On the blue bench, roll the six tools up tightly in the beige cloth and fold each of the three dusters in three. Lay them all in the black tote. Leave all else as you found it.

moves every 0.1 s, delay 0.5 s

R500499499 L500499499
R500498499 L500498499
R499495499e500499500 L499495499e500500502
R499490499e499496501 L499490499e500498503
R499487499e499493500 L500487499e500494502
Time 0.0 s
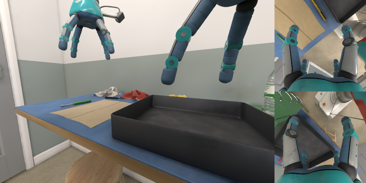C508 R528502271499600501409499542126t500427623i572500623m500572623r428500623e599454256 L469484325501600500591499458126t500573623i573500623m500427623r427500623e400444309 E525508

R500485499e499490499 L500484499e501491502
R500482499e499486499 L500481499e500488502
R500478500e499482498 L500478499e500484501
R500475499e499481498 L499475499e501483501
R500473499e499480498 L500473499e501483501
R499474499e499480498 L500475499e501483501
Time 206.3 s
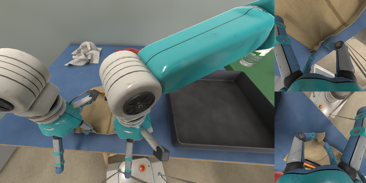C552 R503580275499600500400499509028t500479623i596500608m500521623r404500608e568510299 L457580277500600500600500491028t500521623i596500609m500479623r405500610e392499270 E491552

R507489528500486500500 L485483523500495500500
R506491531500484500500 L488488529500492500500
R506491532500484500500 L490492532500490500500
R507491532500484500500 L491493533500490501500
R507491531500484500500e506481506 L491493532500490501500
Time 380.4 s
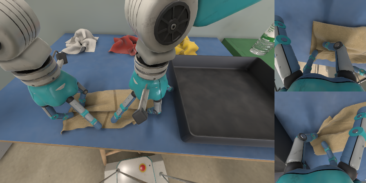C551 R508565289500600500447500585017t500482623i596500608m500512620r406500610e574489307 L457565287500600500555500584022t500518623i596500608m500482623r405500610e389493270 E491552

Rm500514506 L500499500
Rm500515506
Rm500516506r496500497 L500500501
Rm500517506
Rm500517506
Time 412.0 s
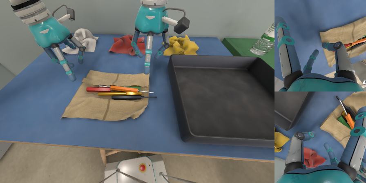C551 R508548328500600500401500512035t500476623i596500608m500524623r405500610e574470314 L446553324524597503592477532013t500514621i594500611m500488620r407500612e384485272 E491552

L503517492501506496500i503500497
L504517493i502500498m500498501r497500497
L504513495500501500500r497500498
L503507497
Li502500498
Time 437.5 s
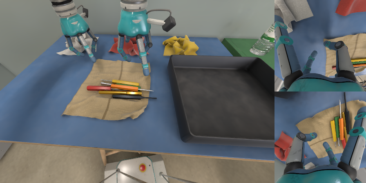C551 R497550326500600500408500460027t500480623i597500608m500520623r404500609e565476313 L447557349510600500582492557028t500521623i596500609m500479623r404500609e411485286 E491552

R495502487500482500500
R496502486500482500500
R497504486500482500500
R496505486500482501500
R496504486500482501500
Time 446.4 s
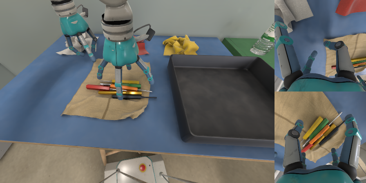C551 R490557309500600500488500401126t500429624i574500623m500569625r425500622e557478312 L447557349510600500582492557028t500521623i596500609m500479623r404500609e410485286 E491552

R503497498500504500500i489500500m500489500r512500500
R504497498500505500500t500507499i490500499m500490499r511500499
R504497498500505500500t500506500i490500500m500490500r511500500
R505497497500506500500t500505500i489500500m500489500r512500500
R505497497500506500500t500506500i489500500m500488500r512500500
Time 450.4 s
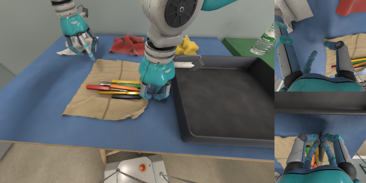C551 R510564301500600500429500430018t500483623i515500622m500515622r484500622e576484311 L447557349510600500582492557028t500521623i596500609m500479623r404500609e411485286 E491552

R499501498m500502500
R499502498
R500503498
R500503498
R500503499
R500502499
R500501499
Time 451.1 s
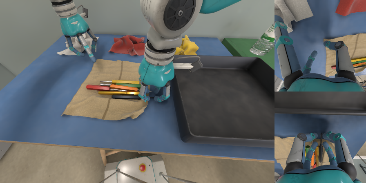C551 R510565301500600500429500430025t500481623i519500623m500519623r481500623e576485311 L447557349510600500582492557028t500521623i596500609m500479623r404500609e411485286 E491552

hold
hold
Rt500505500i496500500m500496500r503500500
Ri495500500r504500500
Rt500505500i495500500m500496500
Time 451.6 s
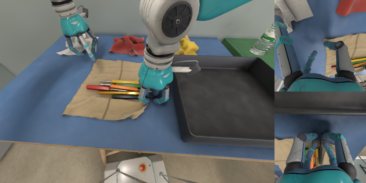C551 R510567300500600500429500430025t500481623i519500623m500519623r481500623e576486311 L447557349510600500582492557028t500521623i596500609m500479623r404500609e411485286 E491552

Rt500505500i495500500m500495500r504500500
Rt500505500i495500500r504500500
Rt500505500i495500500m500495500r504500500
Ri494500500m500495500r505500500
Rt500500499i499500499m500499500r505500500
Ri500500499r505500500
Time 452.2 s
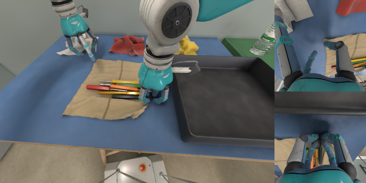C551 R513566298500600500428500431016t500486623i515500623m500516623r484500623e578485307 L450556347510600500583492556028t500521623i596500609m500479623r404500609e413484285 E491552

Rt500510494i486500492m500487493r512500493
Rt500518490i475500484m500476485r522500485
Rt500523485i468500476m500469476r529500476
Rm500472478r527500478
Rr526500479
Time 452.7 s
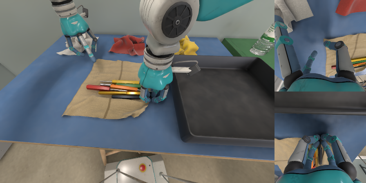C551 R513566298500600500428500431011t500489623i512500624m500513624r488500624e578485307 L450557347510600500583492556028t500521623i596500609m500479623r404500609e413484285 E491552

Rt500519487
R500500499
hold
hold
hold
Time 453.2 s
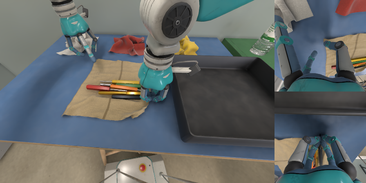C551 R513566298500600500428500431001t500494621i506500622m500508622r492500622e578485307 L450556347510600500583492556028t500521623i596500609m500479623r404500609e413484285 E491552

hold
R500499499
R500497499
R499495499
R499493499
R499493499
R500493499
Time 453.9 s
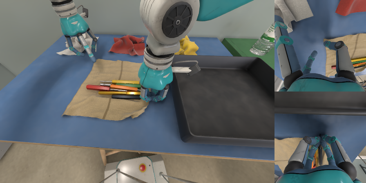C551 R513566298500600500428500431000t500495622i506500622m500509622r492500622e578485307 L450556347510600500583492556028t500521623i596500609m500479623r404500609e413484285 E491552

R500494499
hold
hold
R500498500
hold
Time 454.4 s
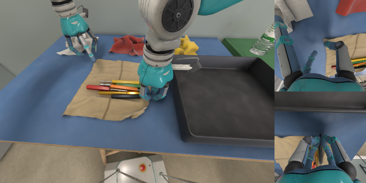C551 R510564300500600500429500430000t500495622i506500622m500509622r492500622e575484311 L447557349510600500582492557028t500521623i596500609m500479623r404500609e411485286 E491552

hold
R496497499
R491495499
R485493499
R481493498
R480494499500501500500
R480496499500501499500
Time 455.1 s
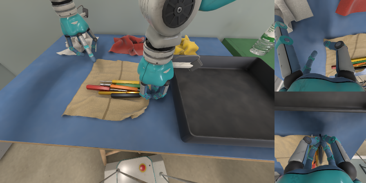C551 R509563300500600500429500430000t500495622i506500622m500509622r492500622e575484311 L447557349510600500582492557028t500521623i596500609m500479623r404500609e411485286 E491552

R479498499
R479499498500500499500
R482500499500501498500
R484501499500501497500
R488503499500500496500
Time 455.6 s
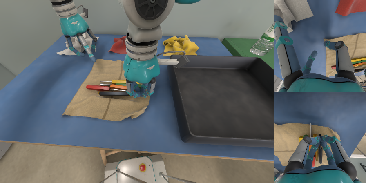C551 R499561300501600500428501431000t500495622i506500622m500509622r492500622e566484311 L447557349510600500582492557028t500521623i596500609m500479623r404500609e411485286 E491552

R493504500500500496500
hold
R500500499
hold
hold
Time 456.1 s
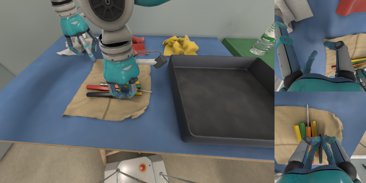C551 R490562300506600500428504431000t500495622i506500622m500508622r492500622e554486309 L447557349510600500582492557028t500521623i596500609m500479623r404500609e411485286 E491552

R500498499
hold
R500499500501501500500
hold
R500499500
hold
R500499500
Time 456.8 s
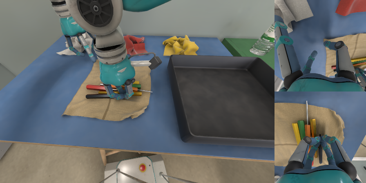C551 R489563301508600500427506431000t500495622i506500622m500508622r492500622e552486309 L447557349510600500582492557028t500521623i596500609m500479623r404500609e411485286 E491552

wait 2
Rt500514491i479500485m500478485r521500485
Rt500505497i492500496m500492496r508500496
Rt500499500i501500500m500501500r499500500
Rt500498500i502500500m500502500r498500500
Rt500497500i503500500m500503500r497500500
Rt500496500i504500500m500504500r496500500
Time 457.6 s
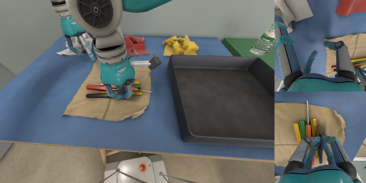C551 R489564301508600500427506432001t500495622i506500622m500509622r492500622e552486309 L447557349510600500582492557028t500521623i596500609m500479623r404500609e411485286 E491552

Rt500492500i508500500m500506500r494500500
Rt500493501m500505501r495500501
Rt500494501m500504501r496500501
Ri503500501
hold
hold
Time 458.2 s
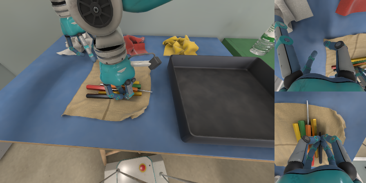C551 R489564301508600500427506432009t500490622i510500622m500512622r488500622e552486309 L447557349510600500582492557028t500521623i596500609m500479623r404500609e411485286 E491552

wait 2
R502491499
R505485500
R514486504500501502500
R524491507500502503500
R530496509500502504500
R530499509500502504500e536495503
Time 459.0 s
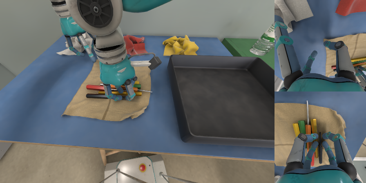C551 R489563301508600500427506432020t500483623i517500623m500517623r483500623e552486309 L447557349510600500582492557028t500521623i596500609m500479623r404500609e411485286 E491552

R527503508500502503500e531496501
R522507506500502503500
R514510504
R507510502
R502506500
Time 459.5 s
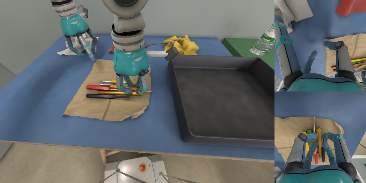C551 R500559304503600500425502434020t500483623i517500623m500517623r483500623e568482312 L447557349510600500582492557028t500521623i596500609m500479623r404500609e411485286 E491552

hold
hold
R500498499
hold
R500500499
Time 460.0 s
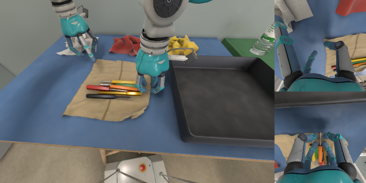C551 R508564307500600500423500436020t500483623i517500623m500517623r483500623e575484311 L446557349510600500582492557028t500521623i596500609m500479623r404500609e410485286 E491552

R499501499
R499503499
R499504499
R500504499
R500503499
R499503499
hold
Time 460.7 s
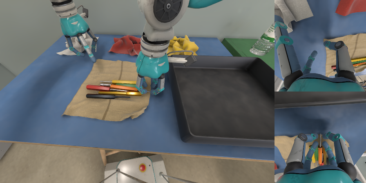C551 R508564307500600500423500436020t500483623i517500623m500517623r483500623e575485311 L447557349510600500582492557028t500521623i596500609m500479623r404500609e411485286 E491552

R500500499m500501500
hold
hold
Rr499500500
Rm500501501
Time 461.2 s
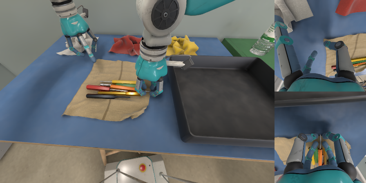C551 R508567307500600500424500436020t500483623i517500623m500516623r483500623e574486311 L447557349510600500582492557028t500521623i596500609m500479623r404500609e411485286 E491552

hold
Rm500501501
Rt500505500i495500500m500495500r504500500
hold
Rt500505500i494500500m500494500r505500500
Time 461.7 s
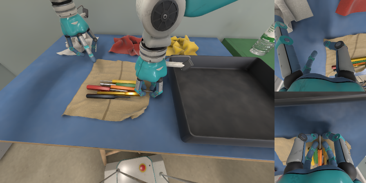C551 R511566304500600500423500437020t500483623i517500623m500517623r483500623e577485307 L450557347510600500583492556028t500521623i596500609m500479623r404500609e413484285 E491552

Rt500505500i494500500m500494500r505500500
Rt500505500i494500500m500494500r505500500
Rt500505500i494500499m500493499r505500500
R501500500t500499500i499500499m500493499r506500500
Rt500504498i493500497m500493497r505500498
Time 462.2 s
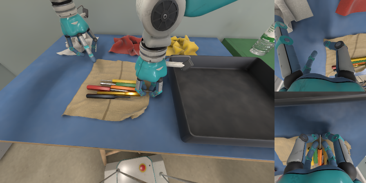C551 R510566304500600500423500437013t500488623i513500624m500513624r486500623e577485307 L450557347510600500583492556028t500521623i596500609m500479623r404500609e413484285 E491552

Rt500513492i480500488m500481488r518500489
Rt500520487i471500479m500471478r527500479
Rt500513492i478500486m500478485r520500486
Rr517500489
Ri479500486m500478485r518500488
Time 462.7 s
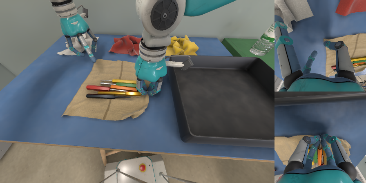C551 R510566305500600500423500437006t500490624i510500624m500510625r490500624e577485307 L450557347510600500583492556028t500521623i596500609m500479623r404500609e413484285 E491552

Rt500513491i478500484m500478484r520500486
Rt500514491i477500484m500478484r521500485
Rt500515490i476500482m500477483r522500484
Rt500516489i475500481m500476482r523500483
Ri474500480m500475481r524500482
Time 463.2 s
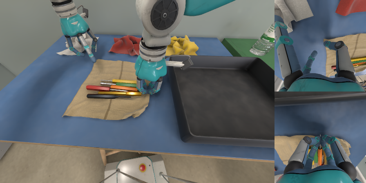C551 R510566305500600500423500437000t500495622i506500623m500506622r493500622e577485307 L450557347510600500583492556028t500521623i596500609m500479623r404500609e413484285 E491552

Rt500517488i473500479m500474480r525500481
Rt500518488i472500478m500473479r526500480
Rt500519486i471500476m500472477r527500478
hold
R501498499
R501496499
R500494499
R500492499
R500491499
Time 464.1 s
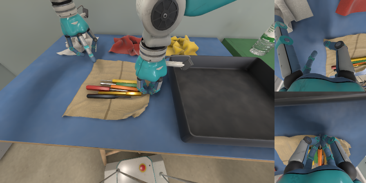C551 R510566305500600500423500437000t500495622i506500623m500505622r494500622e577485307 L450557347510600500583492556028t500521623i596500609m500479623r404500609e413484285 E491552

R500491499
R500492499
R500494499
R500495499
hold
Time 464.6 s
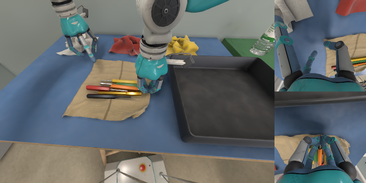C551 R508564307500600500423500436000t500495622i506500623m500505622r494500622e575484311 L447557349510600500582492557028t500521623i596500609m500479623r404500609e411485286 E491552

hold
R500498499
hold
hold
R496497498
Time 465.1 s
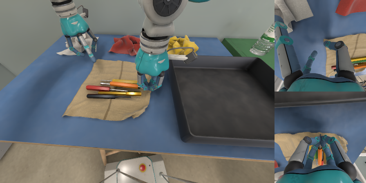C551 R508562307500600500423500436000t500495622i506500623m500505622r494500622e575483311 L447557349510600500582492557028t500521623i596500609m500479623r404500609e411485286 E491552

R490496497500499500500
R484495496500497500500
R481494495500497500500
R479495495500497499500
R479497495500497499500
R478498494500497499500
R479499494
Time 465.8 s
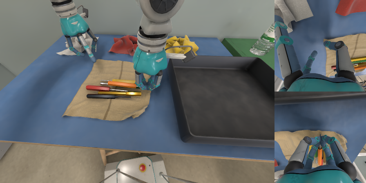C551 R505561306500600500424500435000t500495622i506500623m500505622r494500622e571483312 L447557349510600500582492557028t500521623i596500609m500479623r404500609e411485286 E491552

R482502495501498499500
R485504496
R491506498500499499500
R496507499
hold
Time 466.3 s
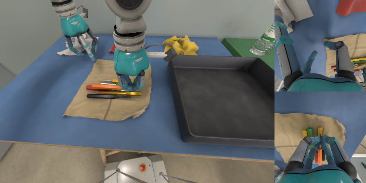C551 R493560304502600500428501431000t500495622i506500623m500505622r494500622e559484311 L447557349510600500582492557028t500521623i596500609m500479623r404500609e411485286 E491552

R500500499
hold
hold
R501500500
hold
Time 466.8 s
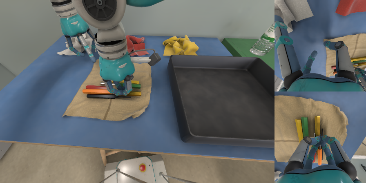C551 R488563303504600500429502429000t500495622i506500623m500505622r494500622e553486309 L447557349510600500582492557028t500521623i596500609m500479623r404500609e411485286 E491552

hold
hold
R500500499t500517488i474500479m500475480r524500481
Rt500506495i487500490m500488491r512500491
Rt500493500i504500498m500505499r496500499
Rt500489501i511500500m500511501r490500501
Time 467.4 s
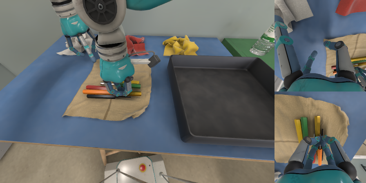C551 R488563303503600500429502429000t500495622i506500623m500505622r494500622e554486309 L447557349510600500582492557028t500521623i596500609m500479623r404500609e411485286 E491552

Rt500490502i510500501r489500502
Rr492500502
Rr497500501
hold
hold
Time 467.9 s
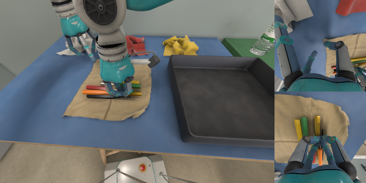C551 R490563301503600500428502430006t500490622i509500621m500509621r490500621e556486306 L450557347510600500583492556028t500521623i596500609m500479623r404500609e413484285 E491552

hold
hold
hold
R501493499t500492500i508500500m500508500r492500500
R502488500t500490500i510500500m500510500r490500500
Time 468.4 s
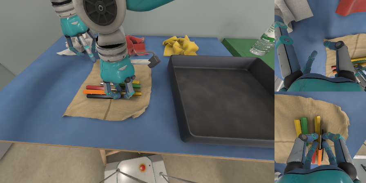C551 R488564303503600500429502429020t500484623i516500623m500516623r483500623e553487309 L447557349510600500582492557028t500521623i596500609m500479623r404500609e411485286 E491552

R503485505
R504485510500501500500
R506490516500502501500
R507496520500503502500
R507499521e509497502
R507500521500502501500e507496502
R506503518500502501500
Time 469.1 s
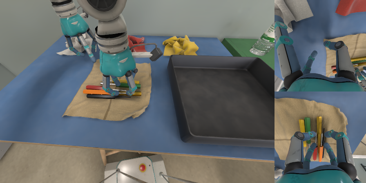C551 R491558303503600500428502431038t500474623i525500623m500525623r474500623e558483307 L450557347510600500583492556028t500521623i596500609m500479623r404500609e413484285 E491552

R505506514500502501500
R502507508
R501507503
R500504500
hold
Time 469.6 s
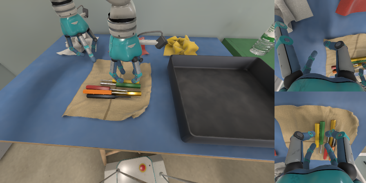C551 R493558317501600500426500433039t500474623i526500623m500526623r473500623e560482312 L447557349510600500582492557028t500521623i596500609m500479623r404500609e411485286 E491552

hold
R500499500
R500500500
R500501500
R500501500
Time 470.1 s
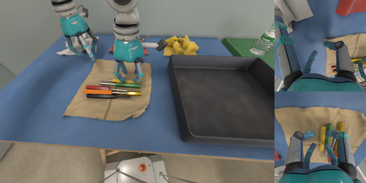C551 R493562319500600500425500433039t500474623i526500623m500526623r473500623e560484311 L447557349510600500582492557028t500521623i596500609m500479623r404500609e411485286 E491552

R500501500
R500502500
R501502500
R500501500
R500501501
R500501500
